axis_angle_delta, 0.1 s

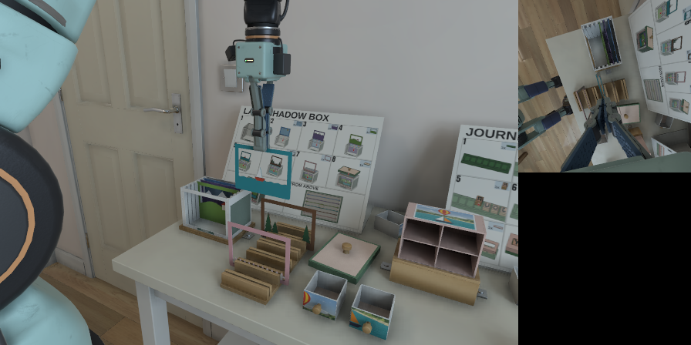R 544 68 247, 0 -1 -100, 100 -1 0, 1. Base. Camera -20 -228 400, 83 45 -33, 47 -88 1

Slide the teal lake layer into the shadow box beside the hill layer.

position: 1.0 5.2 0.9; rotation: 0.04 1.00 -0.05 0.1; gripper: 0.0
base: 0.0 0.0 0.0
